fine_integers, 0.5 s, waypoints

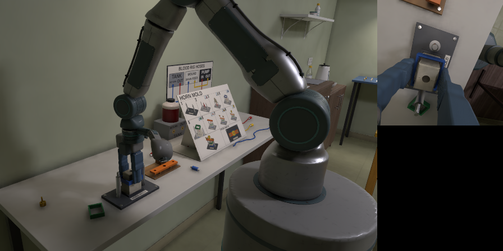R 451 200 66, -6 -3 -100, -97 -23 7, 48. Base. Camera -284 595 542, 73 -60 -33, -62 -78 5
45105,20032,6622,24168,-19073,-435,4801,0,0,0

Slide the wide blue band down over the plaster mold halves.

45077,20007,5377,24173,-19077,-432,3924,4,19,4
